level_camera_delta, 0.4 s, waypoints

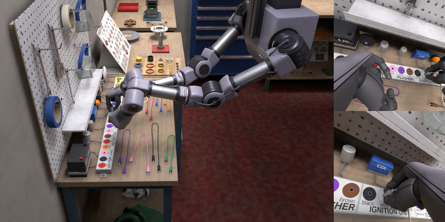R -260 956 1425, -7 100 -1, -93 -6 35, 0, tips 14 43 123, 22 64 128, 5 53 124, -12 41 60, -27 39 55. L -189 872 1241, 15 63 76, 83 -50 25, 10, tips 15 -29 109, 22 -64 110, 5 -43 74, -11 -40 66, -27 -37 59. Base. Camera 1000, 0 56 83, 100 0 0

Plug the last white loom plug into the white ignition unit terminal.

R503503500500500498499t500502499i500496499m500499500r500500500l500500500 L500503491494501503501t500500500i500500500m500500500r500500500l500500500 B500500500
